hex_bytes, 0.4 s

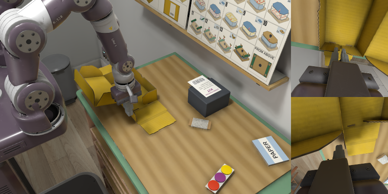R -105 735 747, 0 100 1, 85 -1 53, 0. L -165 738 1017, 1 100 1, -85 2 -53, 12. Base. Camera 814, -4 67 74, 100 6 0

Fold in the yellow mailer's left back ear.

7C27C4872800800800FFF8027FC802800800800DCD800800800
